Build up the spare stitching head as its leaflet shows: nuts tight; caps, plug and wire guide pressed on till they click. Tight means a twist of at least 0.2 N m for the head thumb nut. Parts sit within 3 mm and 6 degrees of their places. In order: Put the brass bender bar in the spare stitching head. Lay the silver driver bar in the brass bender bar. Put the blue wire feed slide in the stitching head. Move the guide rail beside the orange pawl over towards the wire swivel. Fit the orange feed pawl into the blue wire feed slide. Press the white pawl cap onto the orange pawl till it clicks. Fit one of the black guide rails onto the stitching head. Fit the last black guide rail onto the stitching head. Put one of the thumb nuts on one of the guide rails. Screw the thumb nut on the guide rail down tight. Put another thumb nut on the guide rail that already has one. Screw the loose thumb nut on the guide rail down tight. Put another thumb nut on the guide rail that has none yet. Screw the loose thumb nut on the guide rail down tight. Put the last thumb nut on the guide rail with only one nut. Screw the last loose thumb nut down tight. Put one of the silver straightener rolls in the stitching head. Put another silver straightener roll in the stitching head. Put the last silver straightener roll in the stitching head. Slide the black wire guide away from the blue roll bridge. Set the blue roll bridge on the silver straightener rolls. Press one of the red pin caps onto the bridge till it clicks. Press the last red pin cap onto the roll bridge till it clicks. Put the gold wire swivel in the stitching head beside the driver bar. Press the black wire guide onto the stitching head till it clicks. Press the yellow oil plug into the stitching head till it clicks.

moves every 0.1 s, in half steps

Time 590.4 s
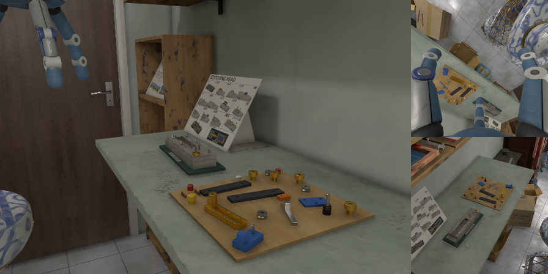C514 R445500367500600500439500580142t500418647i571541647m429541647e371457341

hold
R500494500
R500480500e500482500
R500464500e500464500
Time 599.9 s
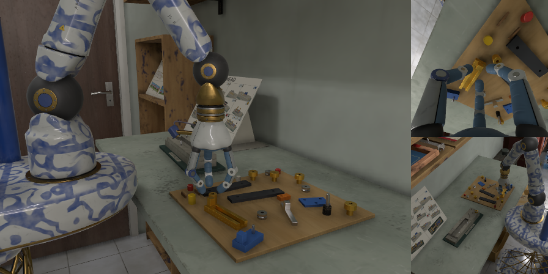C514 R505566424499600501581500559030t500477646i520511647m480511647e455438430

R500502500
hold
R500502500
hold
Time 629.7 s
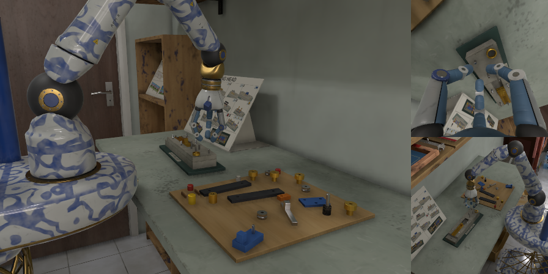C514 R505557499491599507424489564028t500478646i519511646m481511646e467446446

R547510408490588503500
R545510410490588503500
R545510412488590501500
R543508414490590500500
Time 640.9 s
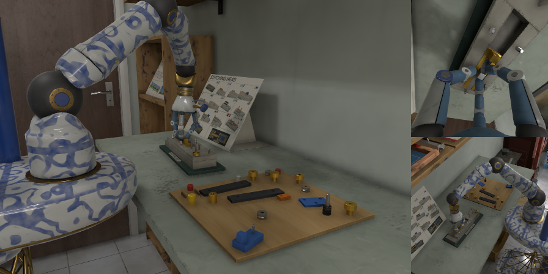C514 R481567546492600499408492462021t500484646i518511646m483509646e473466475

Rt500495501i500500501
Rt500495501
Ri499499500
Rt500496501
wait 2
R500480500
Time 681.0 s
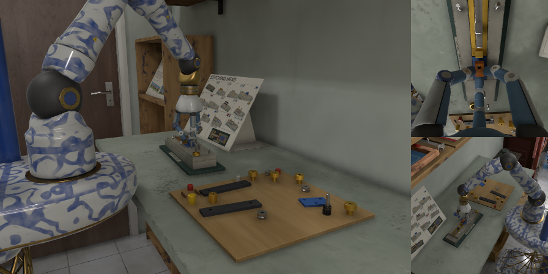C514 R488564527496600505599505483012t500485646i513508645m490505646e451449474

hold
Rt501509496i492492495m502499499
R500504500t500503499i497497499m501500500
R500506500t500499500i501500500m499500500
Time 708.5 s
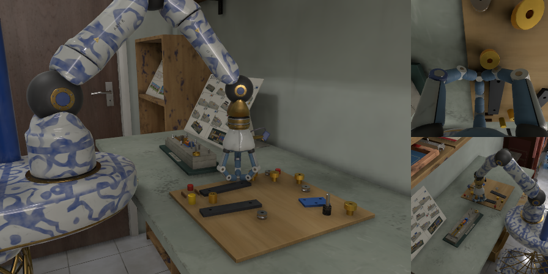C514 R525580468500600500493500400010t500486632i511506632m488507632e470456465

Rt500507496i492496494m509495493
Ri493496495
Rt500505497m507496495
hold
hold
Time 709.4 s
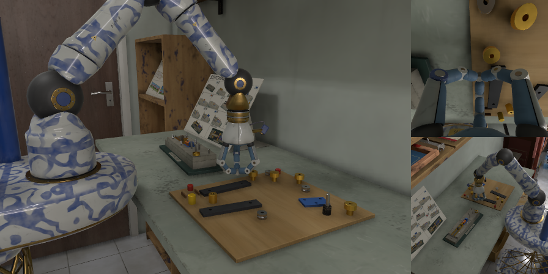C514 R524574470500600500497500400008t500488631i510506631m489507632e468453464

R470446547500472500500
R453452572500458500500
R445466588498448501500
R444476593498442501500
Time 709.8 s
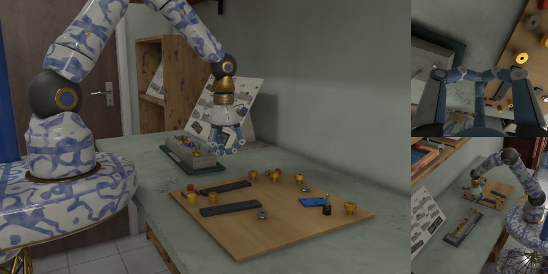C514 R514565486500600500529499404008t500488631i510506631m489507632e458447465

R444480596500438500500
R441482596500436500500
R441482596500436500500
R443482594500438500500
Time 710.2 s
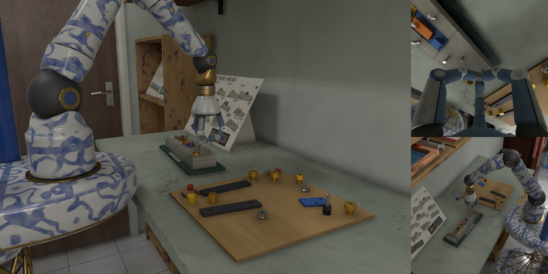C514 R502561506501600499570499428008t500488631i510506631m489507632e451446468

R443482594500440500500
R442486593500444500500
R445492588501452502500
R454500576501462502500
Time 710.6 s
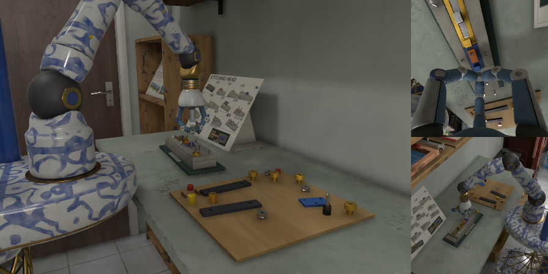C514 R490559525501600499592499460008t500488631i510506631m489507632e447447474

R469512553501474502500
R483522527500486500500
R494520509500494500500
R498514501
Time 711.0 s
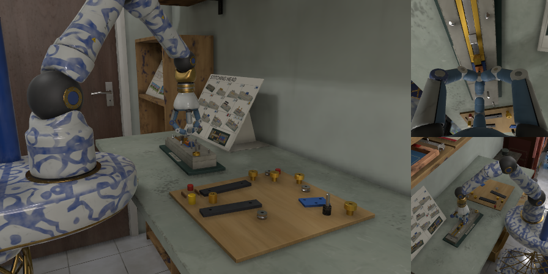C514 R487563531501600499595499469008t500488631i510506631m489507632e447451478

hold
R502502499
hold
hold
R499504498501502502500
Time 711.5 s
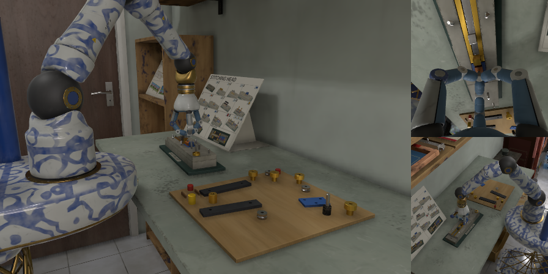C514 R487564531500600500595499469008t500488631i510506631m489507632e447451478

R499508498504502502500
R500508500
R500506500
R500508500
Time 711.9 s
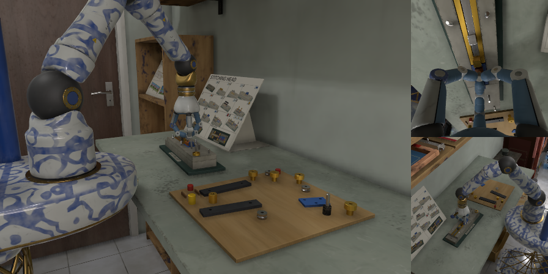C514 R487565531500600501595501468008t500488631i510506631m489507632e448451478

R500510500
hold
R500502500
hold
Rm507495495
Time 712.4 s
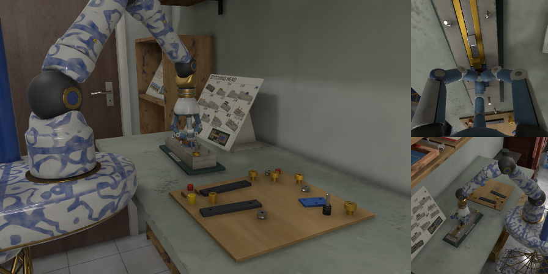C514 R487567531500600501595501468008t500488631i510506631m489507632e449452479

Rt500506496i491495494m509493493
R500504500t500511493i486492489m514490488
R500508500t500512492i484491487m516490486
R500510500
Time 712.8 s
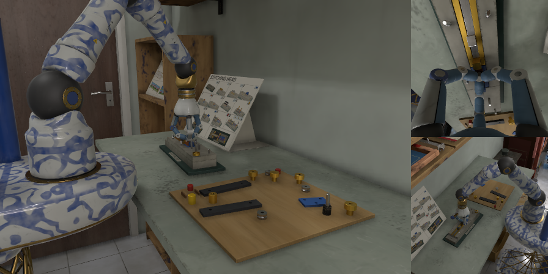C514 R487567531500600501595501468008t500488631i510506631m489506632e449452479

R500510500
R500512500
R500514500
hold
R500514500498500501500
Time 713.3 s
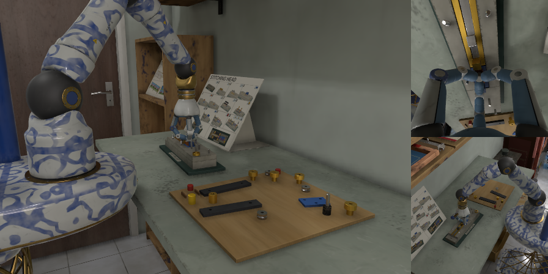C514 R487568531500600502595501468008t500488631i510506631m489506631e449452479

hold
hold
R500506500t500506496i491495494m510495494
R500500500t500499500i499500500m501500500
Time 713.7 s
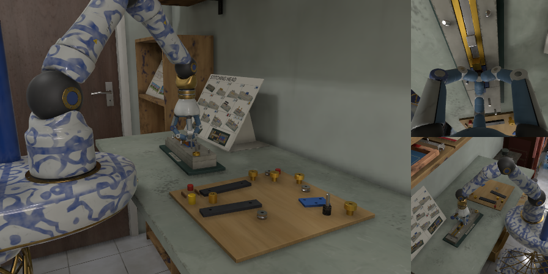C514 R487568531499600501595501468008t500488631i510506631m489506631e449452480

R500498500i501500500m499500500
Rt500498500i502501500m499501500
Rt500498500i502501500m498501500
Rt500497500i502501500m498501500
Ri502501500m498501500
Ri502501500
Rt500499501i502502501m499501500
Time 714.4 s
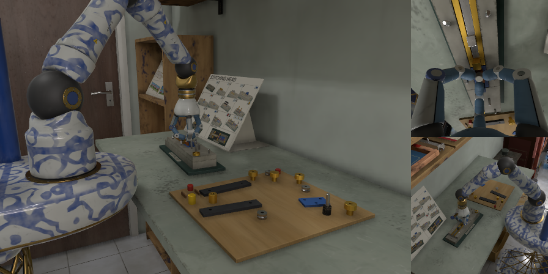C514 R487567531499600501595501468017t500483631i514508631m485508632e449452479

Rt500499501i502501501m499501500
Rt500499501i502501501
hold
Rt500499500
hold
R500496500
R500480500
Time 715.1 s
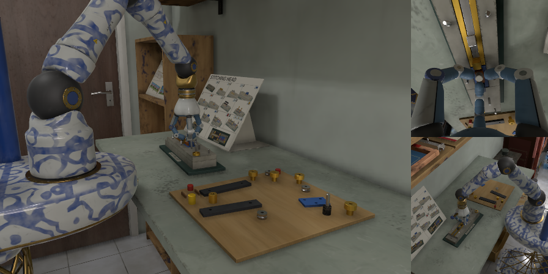C514 R487567531499600501595501468020t500482632i516509632m485509632e449452479

R502462493500502500500t500497500i503502500m497502500
R509448471500508500500t500492500i508505500m492504500
R519446449499514498500t500487501i511507500m489507500
R527468423497520500500
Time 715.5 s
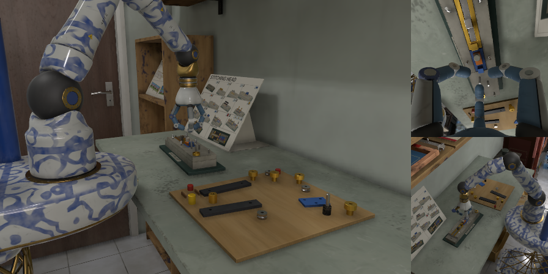C514 R490556523500600501592500462038t500472633i523514632m477513632e446447473

R534496408497524500500
R536514404498526501500t500498500
R535520402497528500500t500500499
R536522401497530500500
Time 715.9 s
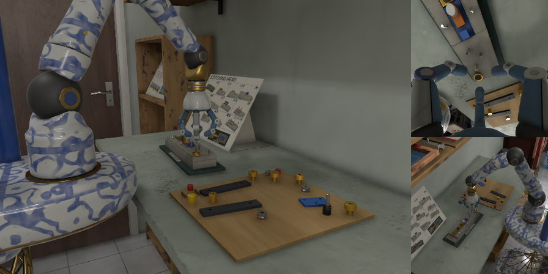C514 R497559503500600500583499444047t500468633i527516632m473516632e447443465

R538520403497532500500
R536520404497532500500
R535522402496530498500
R535522402498530497500
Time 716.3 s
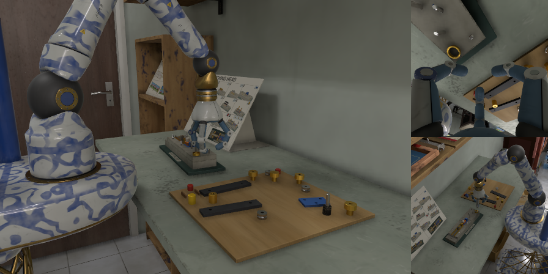C514 R505564482501600498568498427046t500469633i527516632m473516632e451442460

R536522404499528498500
R536522404497526500500
R534522405497526500500
R531522415499522498500
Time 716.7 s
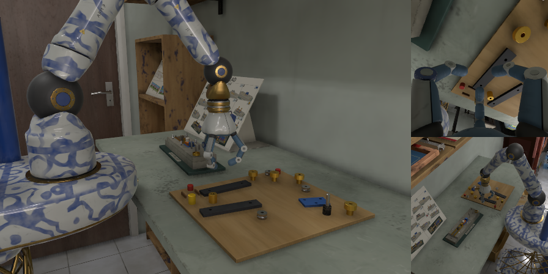C514 R512569461501600497552497415046t500469633i527516632m473516632e458443456

R527522428498516497500
R519522451499510498500
R511520472499504498500
R505516486
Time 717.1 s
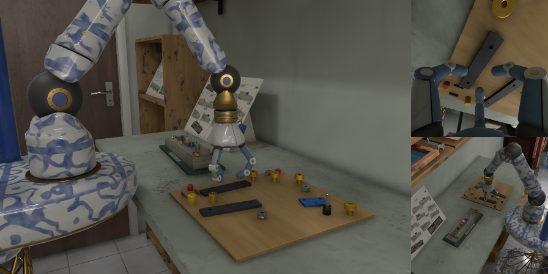C514 R516573452501600497547496412047t500469633i527516632m473516632e463446453

R500512497
hold
hold
hold
R503508500
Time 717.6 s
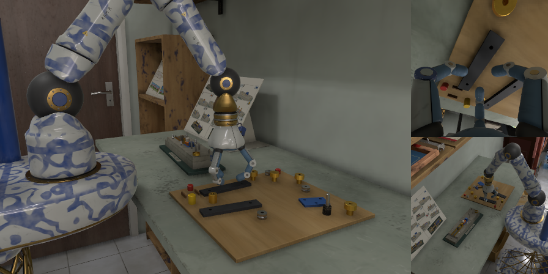C514 R516574452502600496547496412047t500469633i527516632m473516632e464447453

R506516501500502500500
R504522502
R501524502
R500520500
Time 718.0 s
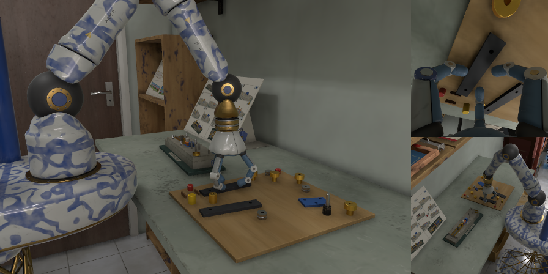C514 R517579452502600496546496411047t500469633i527516632m473516632e468449455

R500514500
R500510500
R500508500
hold
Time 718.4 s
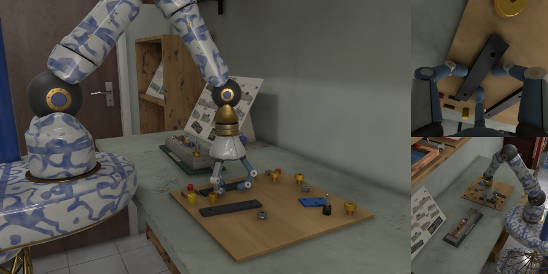C514 R517581452502600496546496411046t500469632i527516632m473516632e469450455

hold
hold
Rt500504501i496497500m504497500
hold
hold
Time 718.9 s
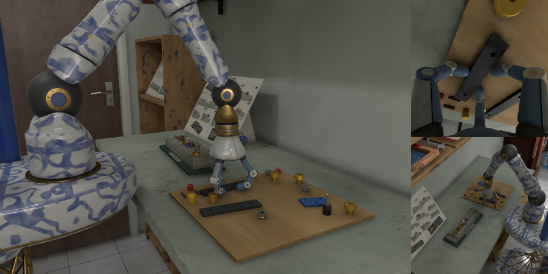C514 R517581452502600497546496411041t500471632i525515632m475515632e469450455

Rt500500501i501500500m504497500
Ri501500500m504497500
Rm504497500
Rm504497500
Rm505496499
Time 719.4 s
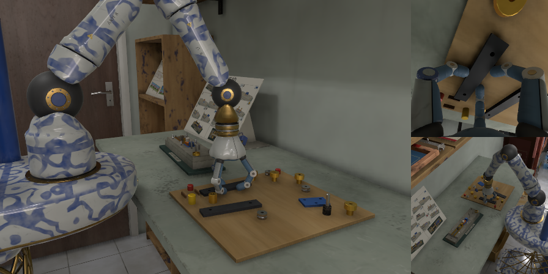C514 R517581452502600497546496411039t500471632i525514633m479513633e469450455

hold
Rm505496499
hold
Rm504496499
Rm505496499
Rm502497499
Rt500504499i495498498m504496497
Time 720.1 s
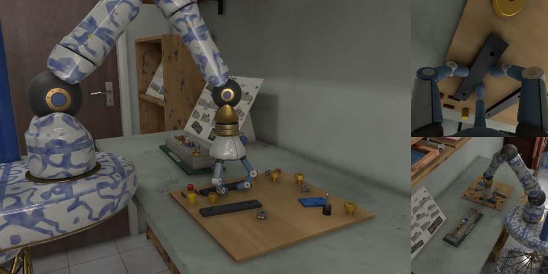C514 R517581452502600497546496411036t500471632i525514633m483512633e469450455

Rt500508497i491495496m508493494
Rt500510495i488493493m511491491
Rt500510496i492494495
Rt500511496i494494497m508490493
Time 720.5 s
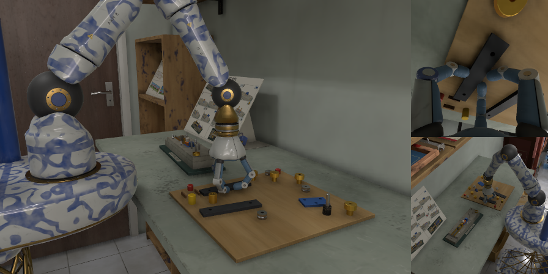C514 R517581452502600497546496411028t500472632i517513629m488512631e469450455

Ri497494498m505489495
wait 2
R499494498i498493498m504488495
R498484501499498498500
R497466510499494498500
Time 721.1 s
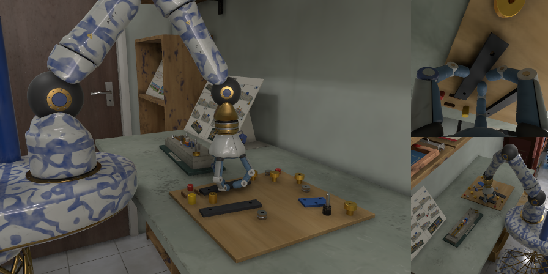C514 R516579452502600496547496412027t500472633i516512630m489512631e468450455

R494452522500490500500i495494496m507491493
R487448549500482500500
R480452577500472500500
R474462593500464500500
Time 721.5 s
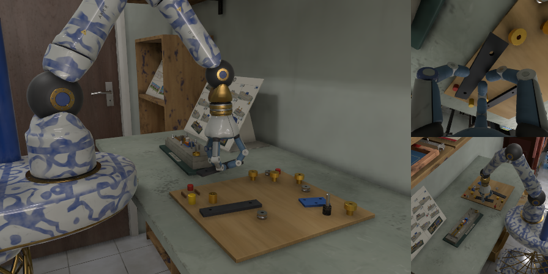C514 R513569465503600497561495421026t500472633i515512630m491512631e459444456

R472470597500460500500m504490495
R472472597500456500500
R472472600500452500500
R472474600500452500500
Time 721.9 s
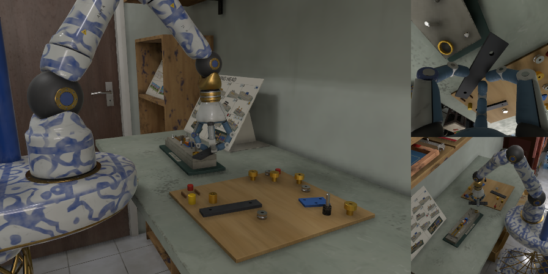C514 R507563486504600497583495445025t500472633i515512630m491512631e453443460

R474474599500450500500
R474474599500450500500
R474472599499450498500
R474472599499450498500i498494497m503489495
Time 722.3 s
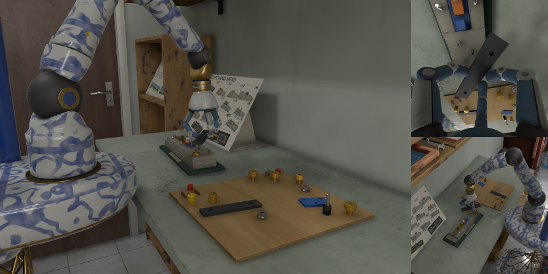C514 R502558508506600498598494479025t500472633i515512630m491512631e450444465

R472474600499452498500
R474474599499454498500
R474474599499454498500
R474482599500456500500
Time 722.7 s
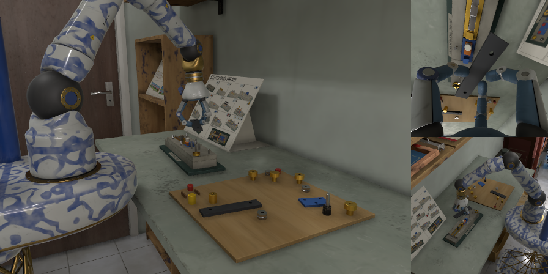C514 R496553529507600499599493514025t500472633i515512630m491512631e449447472

R472496597500460500500
R479522575500468497500
R487544549500476497500
R494544522502484499500
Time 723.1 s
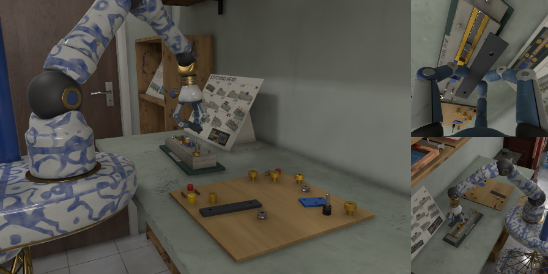C514 R492559543508600500593492535025t500472633i515512630m491512631e450454481

R499534506500492500500t500511494i498493497m502488495
R500522497
R500514497
hold
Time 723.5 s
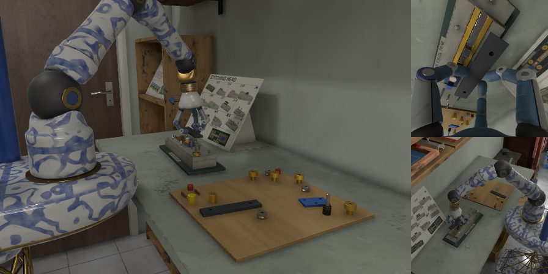C514 R492564543508600500593492537025t500471633i514512630m491512631e451457483

hold
hold
R497500500496500498500
R496500501492502496500i500493498m501488495
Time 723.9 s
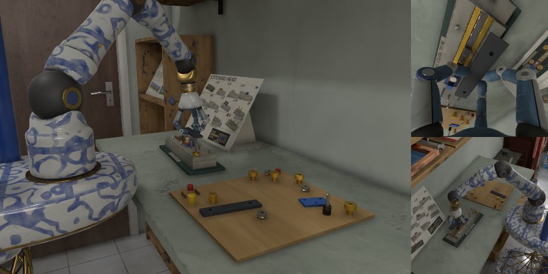C514 R492564543509600498592492537025t500471633i514512630m491511631e451457484

R494502502489502496500
R494502502489502496500
R496504501493502498500
R498504501497500500500
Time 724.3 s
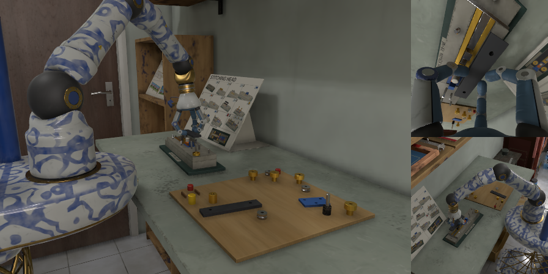C514 R491565543512599492593492536025t500471633i515511630m491511631e449459487

R500508500
R502510499
hold
hold
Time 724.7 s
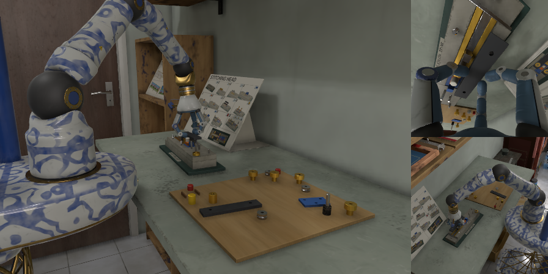C514 R491567543511599492593492537025t500471633i515511630m491511631e449460488

hold
R500500500503500500500
R500502500504500502500
R499502498507500502500
R499504498510500503500
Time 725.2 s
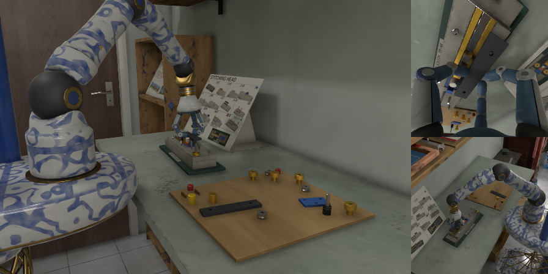C514 R491567544511599495593492537025t500471633i515511630m491511631e450460487

R500502497507500502500
Rt500512493i501493498m500488496
hold
hold
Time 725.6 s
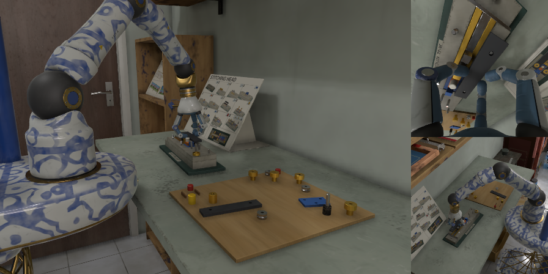C514 R491568543510600498593492536025t500471633i515511630m490511631e451459486

R500504500
R498510501t500510495i500497499m502495497
R498510501t500503498i500498499m500497499
R499506498t500499501i501500500m499500500
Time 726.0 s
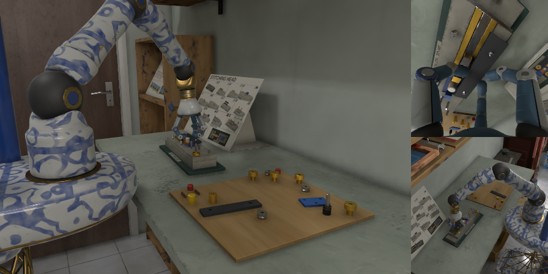C514 R491570544510600497593492536026t500471633i515512630m491512631e451460487

Ri501500500m498500500
R500500500t500498503i502501500m498501500
Rt500498504i503501500m497501500
Rt500497505i503502500m497502500
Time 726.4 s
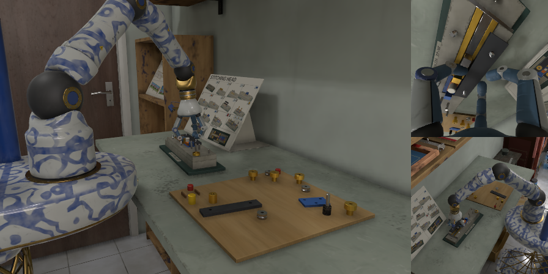C514 R491570543510600497593492536030t500468636i517512630m489512631e451460487

Rt500496504
Rt500497502
Rt500495502
Rt500497500
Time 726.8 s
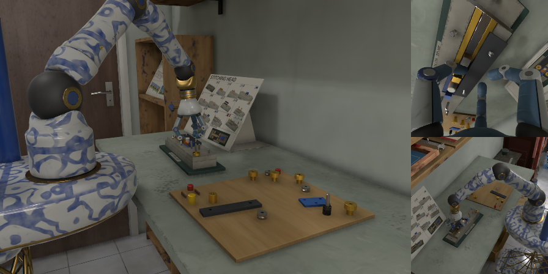C514 R491570544509600498593492536034t500468637i519514630m486514631e451460487

Rt500499497
Rt500498498
Rt500495500
Rt500499501i504501501m496500500
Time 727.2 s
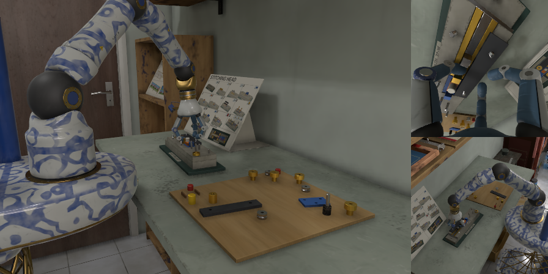C514 R491570544509600497593492536035t500465635i519514630m486514631e451460487

Rt500498503i505502501m495501501
hold
Rt500499502
Rt500502498m499500500
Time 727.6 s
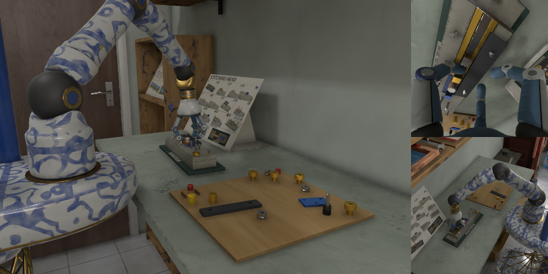C514 R491570543509600497593492536041t500466637i523516631m482515632e451460487

Rt500500499
Rt500501498
Rt500497502i501500500m498500500
Rt500499500
R500496500t500501500i502500501m494502500
R500480497t500500499
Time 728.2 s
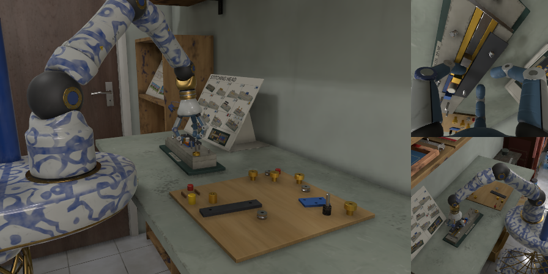C514 R491570543509600497593492536043t500466636i524516631m479514632e451460487

R502460493500498500500t500501499i502500501m494502500
R506446471501488502500i502500501m496501501
R511442447500480503500t500501499
R518462420498474504500t500502498
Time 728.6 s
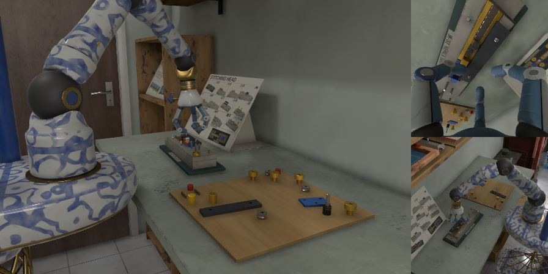C514 R492560538509600499590493543047t500467634i526516632m474516632e450453479

R520488403497468502500
R523504396497464502500
R522510395498464504500
R522514395496462505500
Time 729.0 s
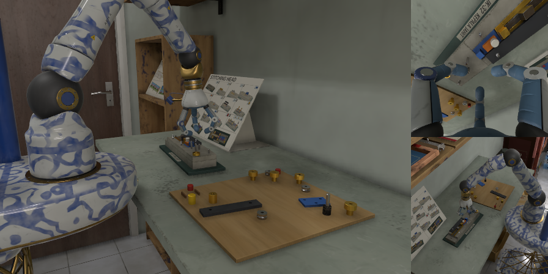C514 R497559517507600500576494565046t500469633i527516632m473516633e452445466

R522516395498458504500
R521514397498456504500
R521514397498456504500
R522514395497456502500
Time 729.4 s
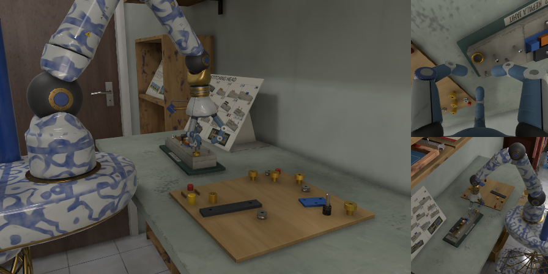C514 R501562494504600502552497585046t500469633i527516632m473516633e455442454

R522514395497456502500
R521514397498456504500
R521514397500456503500
R523514396500456503500
